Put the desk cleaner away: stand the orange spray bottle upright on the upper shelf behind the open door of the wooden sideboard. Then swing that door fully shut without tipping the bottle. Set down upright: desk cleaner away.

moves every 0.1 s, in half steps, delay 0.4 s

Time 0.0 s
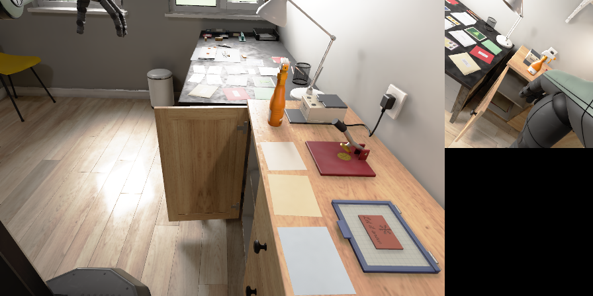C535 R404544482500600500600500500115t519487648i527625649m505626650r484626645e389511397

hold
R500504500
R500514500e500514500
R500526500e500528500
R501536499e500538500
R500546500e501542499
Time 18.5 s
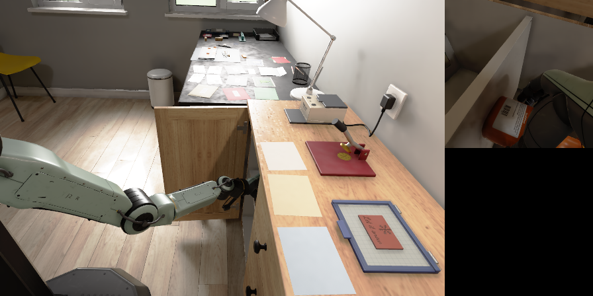C535 R564690443589538477525500597096t519498649i527613650m505613650r484614645e445636373

R446496513
R428494517
R415492521
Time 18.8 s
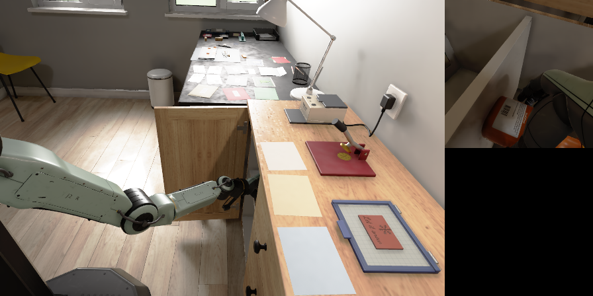C535 R563690443589538477525500597099t519497649i527615650m505615650r484615645e444637373

R411492520
R406494518499500499500
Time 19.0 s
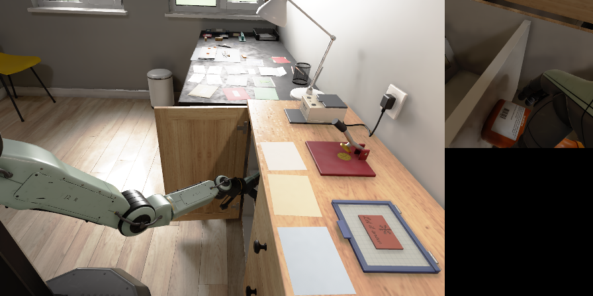C535 R560690444589538477525500597106t519493649i527619650m505619650r484619645e442638372

R405494517499498499500
R402494514500496497500
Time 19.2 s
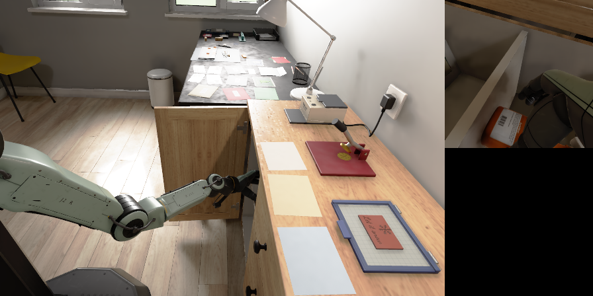C535 R552690446589539477525500597108t519493649i527619650m505619650r484620645e436641370

R401494513499496496500
R399494514499496496500
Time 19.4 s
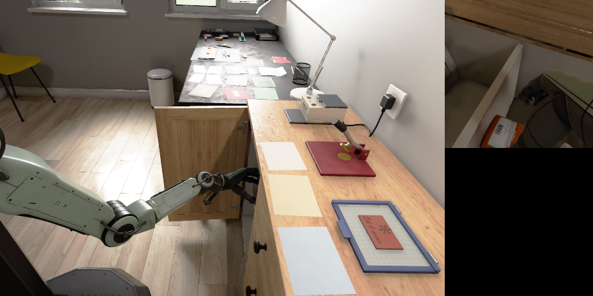C535 R542689448589539477525500597108t519493649i527619650m505619650r484620645e430644368

R399494514499496496500
R399494511499496496500
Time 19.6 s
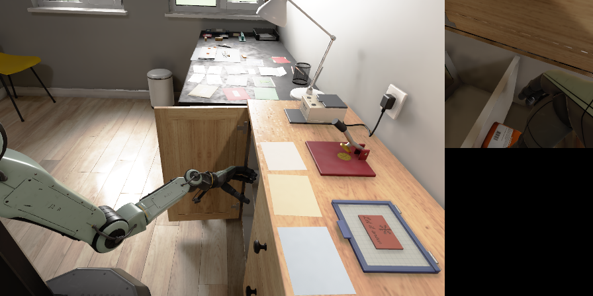C535 R531688450590538477524500597108t519493649i527619650m505619650r484620645e424647365

R398494513499496496500
R398494513499496496500
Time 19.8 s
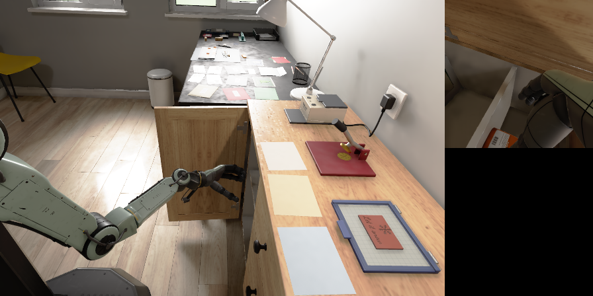C535 R517687452591537479522500598108t519493649i527619650m505619650r484620645e415650360

R399494514499496496500
R399494514500496497500
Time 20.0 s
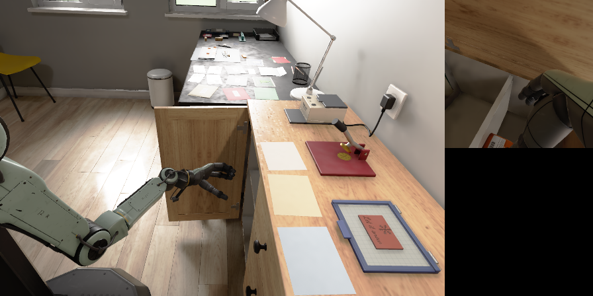C535 R509687453591536481521500598108t519493649i527619650m505619650r484620645e413651358

R398494513500496497500
R399494514499496496500
